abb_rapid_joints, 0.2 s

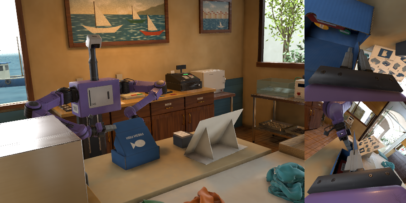R joints 81 64 76 105 19 -53 34, 479 -101 228, 7 100 -7, 72 0 70, 2. L joints 92 43 62 129 -133 -92 139, 493 116 132, 78 1 -63, -6 100 -6, 20. Torso joints 786. Base. Camera 1961 -887 726, -79 58 -20, 60 80 -5
T_ROB_R: MoveAbsJ [80.6,64.5,75.5,104.6,19.1,-53.1,34.1], vmax, fine, tool0;
T_ROB_R: g_MoveTo 1.7;
T_ROB_L: MoveAbsJ [91.6,42.7,61.7,129.3,-132.9,-91.7,138.7], vmax, fine, tool0;
T_ROB_L: g_MoveTo 19.9;
Set_torso [786.0];
Set_base [0.0,0.0,0.0];

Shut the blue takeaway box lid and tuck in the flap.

T_ROB_R: MoveAbsJ [80.7,64.4,75.5,104.8,18.9,-52.7,34.1], vmax, fine, tool0;
T_ROB_R: g_MoveTo 0.0;
T_ROB_L: MoveAbsJ [93.0,44.4,62.2,133.9,-130.6,-95.0,139.9], vmax, fine, tool0;
T_ROB_L: g_MoveTo 19.7;
